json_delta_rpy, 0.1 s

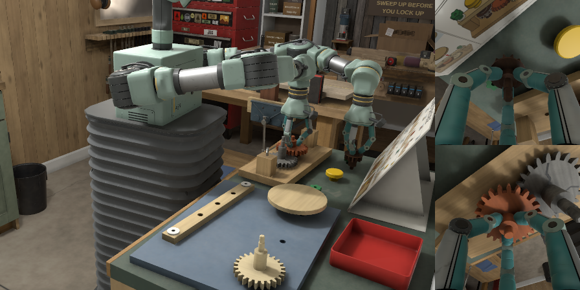R 443 120 82, 0 0 -100, -95 -32 0, 19, tips 0 -16 146, 16 9 146, -15 8 146. L 633 174 74, 0 0 -100, -20 -98 0, 19, tips 0 18 145, 15 -8 145, -16 -8 145. Base. Camera 732 -1208 565, -36 86 -35, 92 40 4

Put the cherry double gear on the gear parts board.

{"right": {"position": {"x": 0.2, "y": 0.4, "z": 3.1}, "grip": 0.15}, "left": {"grip": 0.03}}
